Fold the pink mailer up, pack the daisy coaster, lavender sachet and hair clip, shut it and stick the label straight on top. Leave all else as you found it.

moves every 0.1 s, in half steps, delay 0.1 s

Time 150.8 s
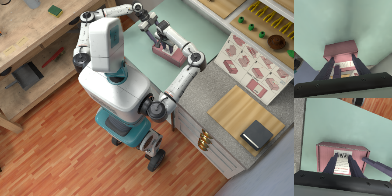C565 R493857493507599510421500562044e528780422 L482859513549578462563498578070e377799512

R532434465 L461434520
R541438459498500500507 L451438528500500500496
R544440456 L447438531
R540444457 L449444529
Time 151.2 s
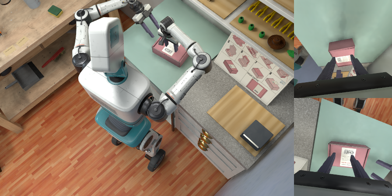C565 R501843485508599510421500562060e536773412 L472844519549579463562498578060e370793511

R525466472 L469466517
hold
hold
hold
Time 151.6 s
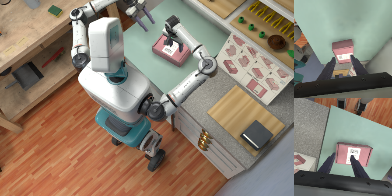C565 R505837480507599510421500562060e538771409 L467838522549579463562498578060e368792511

hold
hold
R500500498 L500502498
R499500496
hold
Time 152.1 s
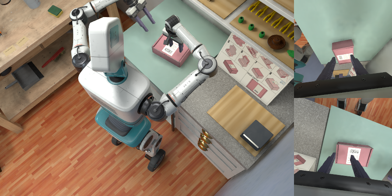C565 R505837480508599509421500562060e538771409 L467838522549579463562498578060e368792511

hold
hold
hold
hold
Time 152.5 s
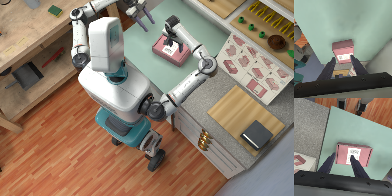C565 R505837479508599509421500562060e538771409 L467838522549579463562498578060e368792511

hold
hold
hold
hold
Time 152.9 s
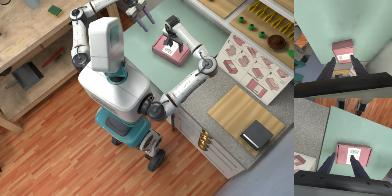C565 R505837479508599509421500562060e538771409 L467838522549579463562498578060e368792511

done
